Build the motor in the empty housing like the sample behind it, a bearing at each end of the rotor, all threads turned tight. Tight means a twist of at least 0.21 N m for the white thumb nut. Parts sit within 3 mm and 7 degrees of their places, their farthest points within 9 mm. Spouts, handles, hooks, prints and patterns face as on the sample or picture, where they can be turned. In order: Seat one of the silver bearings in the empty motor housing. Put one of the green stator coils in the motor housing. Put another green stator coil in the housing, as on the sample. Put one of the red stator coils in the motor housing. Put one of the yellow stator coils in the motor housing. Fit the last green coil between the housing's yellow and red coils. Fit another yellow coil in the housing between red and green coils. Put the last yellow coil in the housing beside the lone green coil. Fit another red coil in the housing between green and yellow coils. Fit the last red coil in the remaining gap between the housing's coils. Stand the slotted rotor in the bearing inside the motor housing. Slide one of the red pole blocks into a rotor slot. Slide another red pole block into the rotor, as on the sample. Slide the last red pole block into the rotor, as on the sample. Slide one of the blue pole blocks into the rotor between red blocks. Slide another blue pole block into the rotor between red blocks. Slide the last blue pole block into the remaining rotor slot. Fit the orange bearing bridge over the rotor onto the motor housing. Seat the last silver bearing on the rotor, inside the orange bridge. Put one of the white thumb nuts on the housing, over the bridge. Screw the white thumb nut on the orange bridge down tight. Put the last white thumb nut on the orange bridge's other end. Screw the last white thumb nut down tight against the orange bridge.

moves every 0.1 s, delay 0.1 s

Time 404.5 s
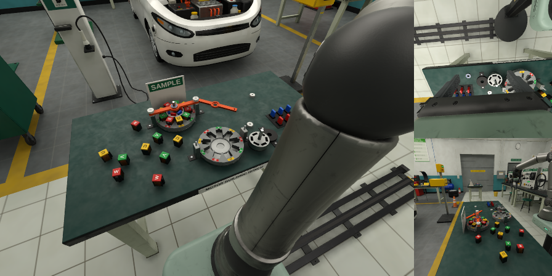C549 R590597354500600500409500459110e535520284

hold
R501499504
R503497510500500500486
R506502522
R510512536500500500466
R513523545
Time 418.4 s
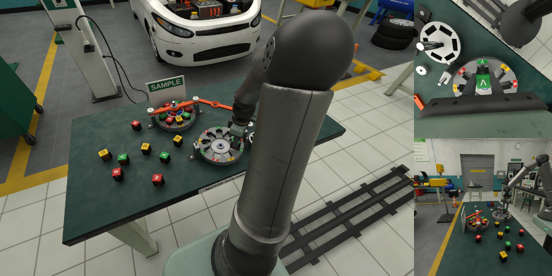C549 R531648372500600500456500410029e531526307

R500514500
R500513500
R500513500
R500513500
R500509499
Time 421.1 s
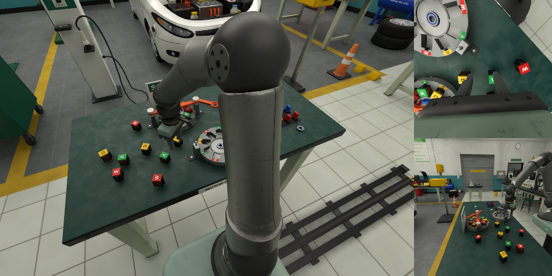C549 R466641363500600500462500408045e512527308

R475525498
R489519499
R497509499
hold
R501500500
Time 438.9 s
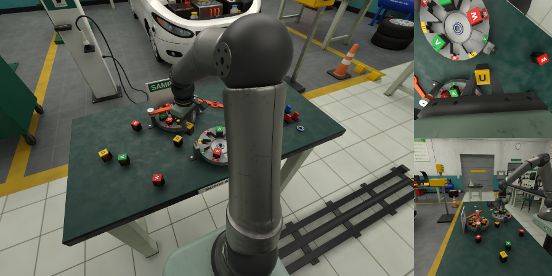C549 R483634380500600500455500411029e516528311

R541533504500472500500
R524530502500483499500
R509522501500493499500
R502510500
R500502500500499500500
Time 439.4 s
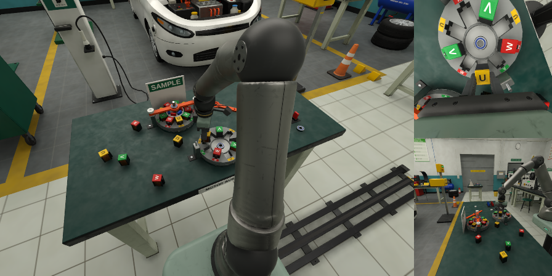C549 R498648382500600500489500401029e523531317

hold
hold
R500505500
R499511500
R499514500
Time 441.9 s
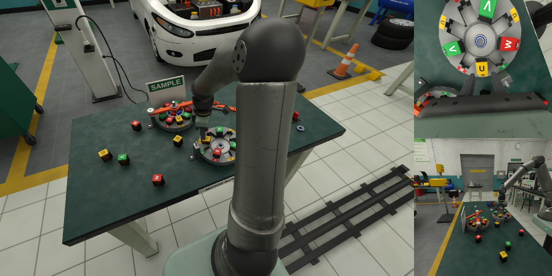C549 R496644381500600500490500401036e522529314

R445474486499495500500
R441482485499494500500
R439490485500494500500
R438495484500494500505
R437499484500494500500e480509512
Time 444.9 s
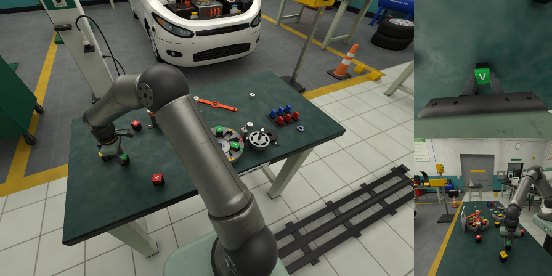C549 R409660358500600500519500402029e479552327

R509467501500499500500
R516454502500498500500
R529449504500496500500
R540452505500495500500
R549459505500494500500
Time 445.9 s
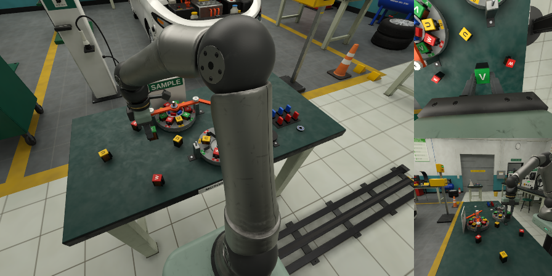C549 R450623363499600500536501407029e509528309

R564495508500492499500
R564500507500492499500
R563507507500493500500
R560514507500493500500
R552524507500493499500
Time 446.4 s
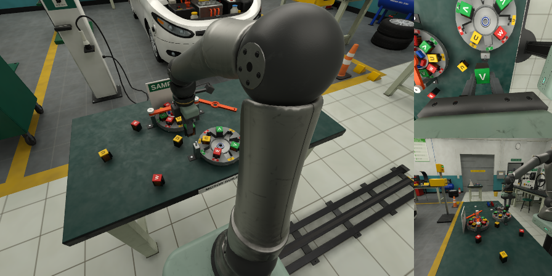C549 R485623368499600500550501413029e521522296

R541534505500494499500
R524542503
R508544501
R500535500
R499522499500500500500
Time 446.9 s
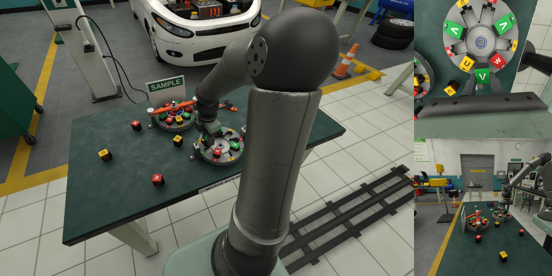C549 R500644369500600500555500417029e526525305

R499510499
hold
R500499500
hold
R500500500
R500505500
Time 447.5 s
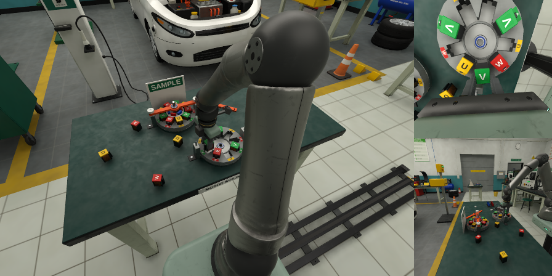C549 R500648369500600500555500417029e526527309

R500510500
R500513501
R500513500
R500514500
R500513500
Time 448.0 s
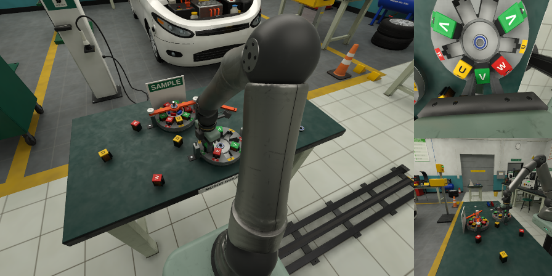C549 R500654369500600500555500417029e525529313

R500509500
hold
hold
R500502500
R500501500500500501510
R500500500500500501505
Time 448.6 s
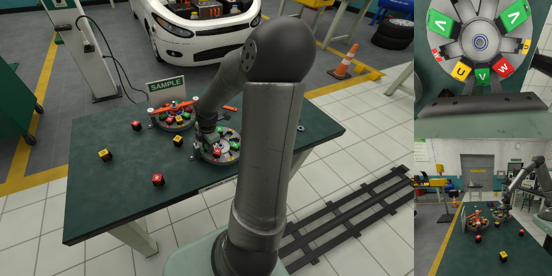C549 R500656370500600500555500417030e525530315

R500499500
R500491500
R500482500
R499470500
R496463500
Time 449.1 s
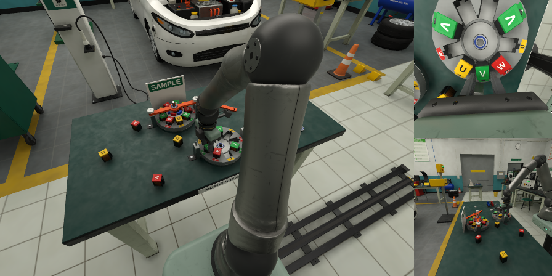C549 R500651369499600500555500417034e526528312

R481465499
R464472499500499500500
R448480498499498499500
R438487498499498500504
R434492498500499500500
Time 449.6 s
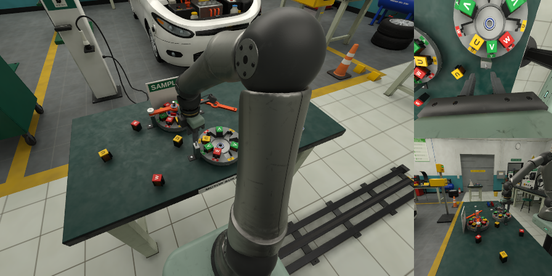C549 R482635369500600499557500418034e521525305

R433495498500499500505e480511521
R433498498500498500500e477514524
R434501498e473516524
R433503497501498501500
R433505498501498501505
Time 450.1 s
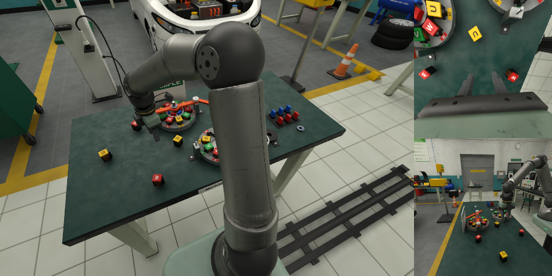C549 R445633367500600500559499419041e509532316

R434508498500498500500
R434510498
R435514498500499500500
R437518498501498501500
R443525499
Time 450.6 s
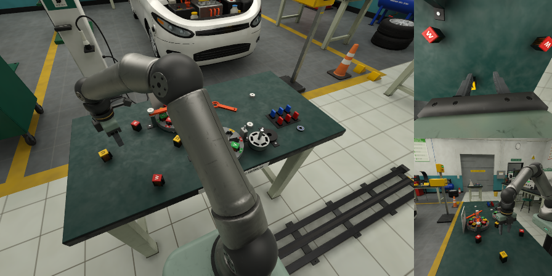C549 R408639366501600499562499421046e486547327

R453529499
R471527499500499500500
R488520500
R498510501
R500504501
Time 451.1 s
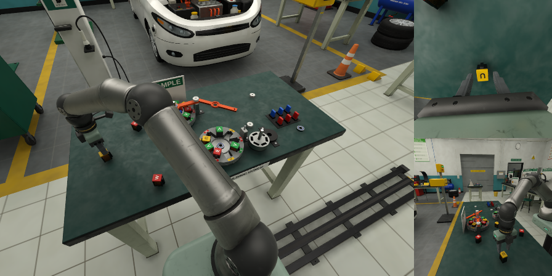C549 R391652365501600500563499422046e469564330

hold
hold
hold
R500507500
R499514501
R499517501
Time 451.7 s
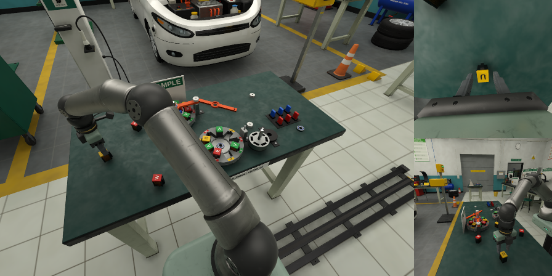C549 R391654365500600500563500422046e468565330

R500515500
R500510499
R500504500500500500460
R500501500500500500460
R500500500500500500462
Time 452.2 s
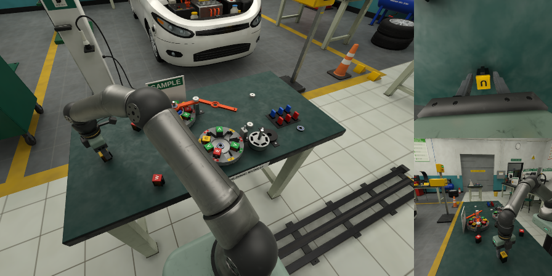C549 R391660366500600500563500422038e467568331

hold
R500499500
R501492500
R504482500500502500500
R513468500500506501500
R524458499500510500500
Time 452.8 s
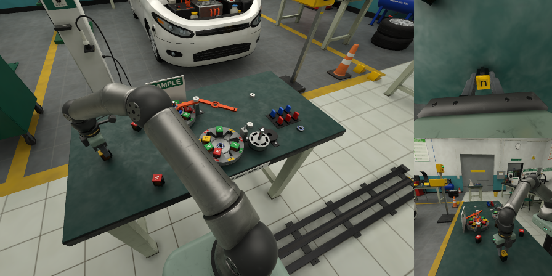C549 R392656366500600500562500422029e468565330

R539456499500515500500
R549461498500519500500
R557468499500522500500
R560474499499524500500
R562479499499525499500
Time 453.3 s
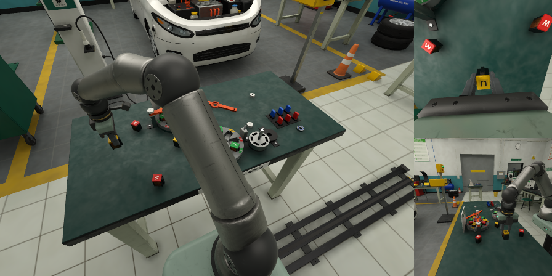C549 R413636365499600501536501407029e487544323

R563482499500525499500
R564486498500525500500
R565489498499526500500
R565491499499526500500
R565493499500526499500
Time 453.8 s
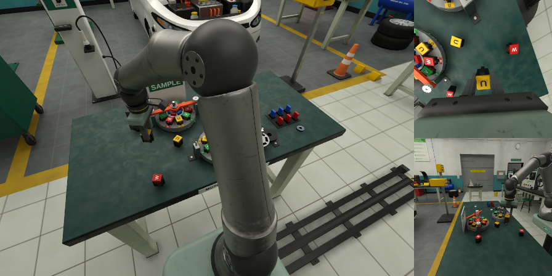C549 R448627364499600500488500401029e506528307

R565496498500526499500
R565498498500526500500
R565501499500526500500
R565503499500525500500
R564507498499525499500
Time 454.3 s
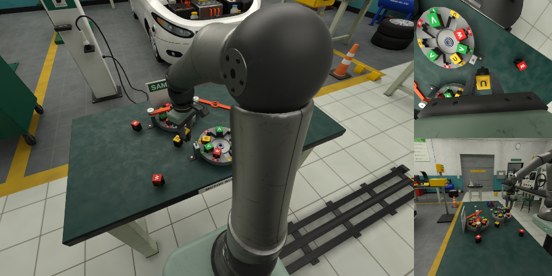C549 R484626364499600500442500419029e517521293

R563511498499525499500
R560518499500524500500
R554525499500522500500
R537533499500515499500
R519536500500507499500
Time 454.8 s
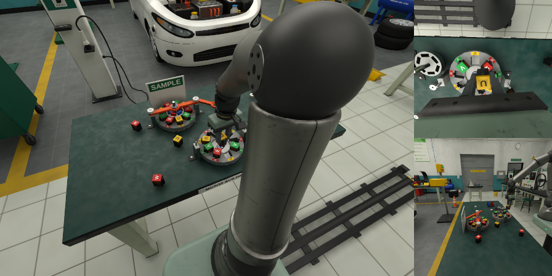C549 R518634363499600500411499453029e523521291

R507530499500503500500
R502520499
R500510500
hold
hold
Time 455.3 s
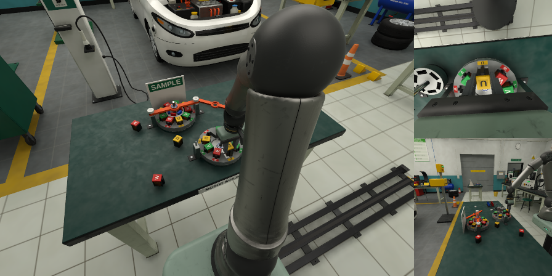C549 R523648363500600500408500460029e524524301

hold
R499504500
R499510499
R499513499
R500513500
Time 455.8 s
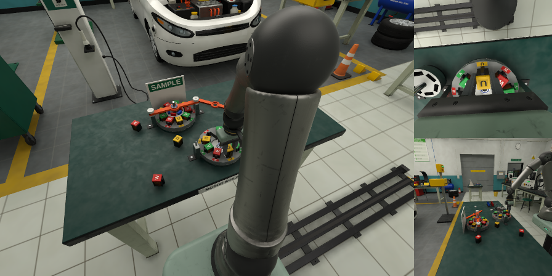C549 R523652362500600500408500460029e524524303

R500514500
R500513500
R500508500
R500504499
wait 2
R500502499
R500501499500500500510
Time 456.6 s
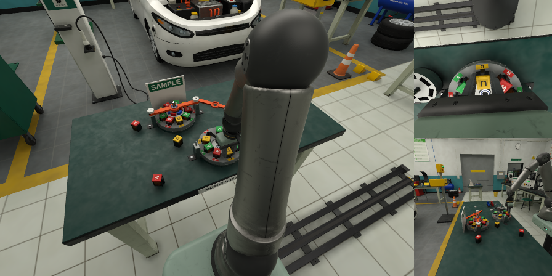C549 R523656363500600500408500460029e524526307

R500500499500500500505
hold
R500500500
R500499500
R500492500
R499482501
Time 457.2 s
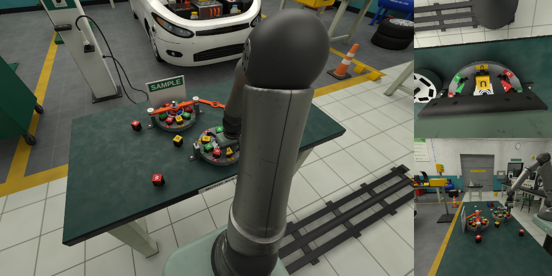C549 R523656362500600500408500460034e524526307

R495467503500502500500
R487456506500506500500
R473454511500512500500
R459460517500519500506
R449472522499524500500
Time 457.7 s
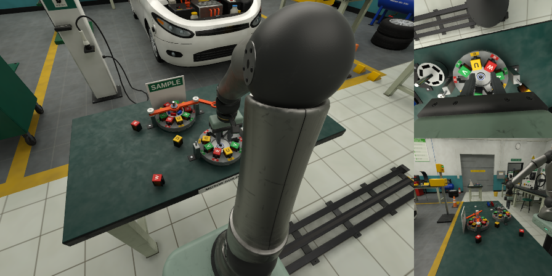C549 R514635366500600500404500473034e522522295

R444484525500526500509
R442497526500527500500
R442507525500527500503
R445519524500526500500
R450530522500524501500e475521536
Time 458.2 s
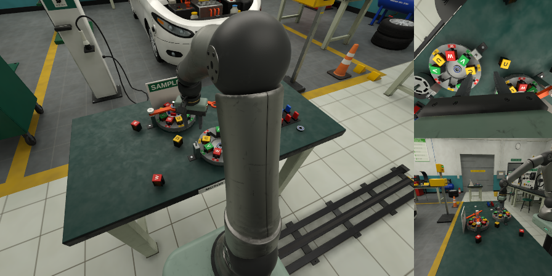C549 R483631380501600500403501523048e513526305

R461539517501519501500e477523534
R474543512501513501500
R486536506500507501500
R496524503500503500500
R500511500
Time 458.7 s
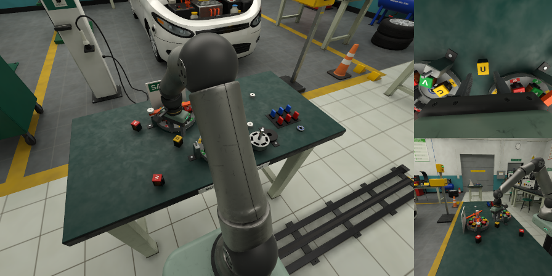C549 R467651386500600499412501547048e501537322

hold
hold
hold
R500507501
R500514501
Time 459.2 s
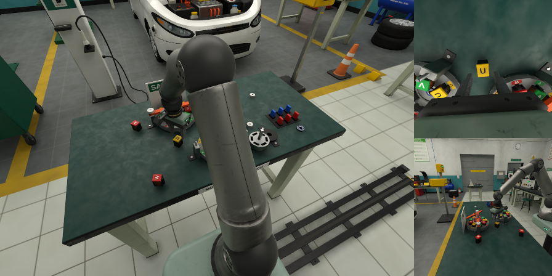C549 R467652386500600500412500547048e500538323

R500517501
R500516500
R500511500
R500504500500500500460
R501500499500500500460
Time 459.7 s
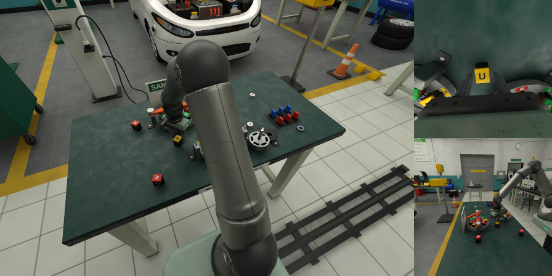C549 R467660387500600500412500547048e498541326

R500500500500500500460
R500500500500500500490
R500499500500500500490
R501492500500500500490
R503482500
R511468502
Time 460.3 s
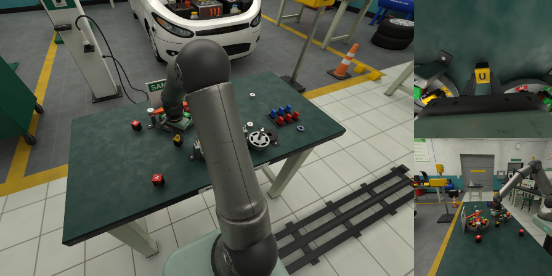C549 R468658386500600500412501547029e498541326

R521456503500501500500
R535454505500503500500
R546460506500504500500
R555470507500504500500
R559478507500504500500
